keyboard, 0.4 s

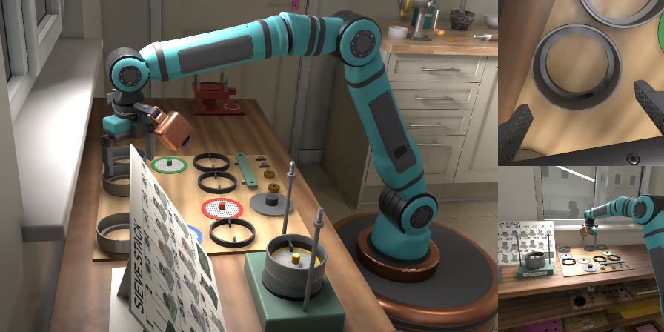R -240 562 1122, 1 100 0, 64 0 77, 110. Camera 647, 3 44 90, 100 -7 0

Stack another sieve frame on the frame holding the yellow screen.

> a10 f6 w9
